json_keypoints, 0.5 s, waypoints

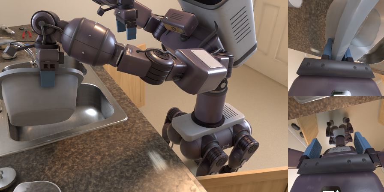R 531 -18 282, 0 0 -100, 0 -100 0, 94. L 900 226 259, 20 22 -96, 2 -98 -22, 23. Camera 962 1016 671, -38 -76 -53, -90 44 0
{"right": {"points": [530.8, -17.6, 401.8, 530.5, 39.4, 281.8, 530.5, -74.6, 281.8]}, "left": {"points": [875.9, 200.3, 373.9, 900.0, 205.0, 254.5, 899.1, 247.3, 263.8]}}

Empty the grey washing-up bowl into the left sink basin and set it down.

{"right": {"points": [529.6, -17.6, 402.5, 529.5, 39.4, 282.5, 529.5, -74.6, 282.5]}, "left": {"points": [873.3, 193.0, 381.3, 899.0, 209.8, 264.9, 898.7, 229.5, 269.4]}}
